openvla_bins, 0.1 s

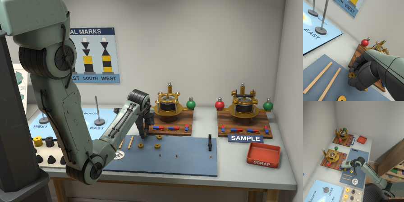R -37 142 1555, 6 89 46, 15 -46 87, 17, tips 19 38 149, 30 74 150, 8 73 150, -13 51 67. Base. Camera 878, -6 -89 -46

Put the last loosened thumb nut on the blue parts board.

128 130 129 128 128 128 5 128 128 128 128 128 128 128 128 128 128 128 128 128 128 128
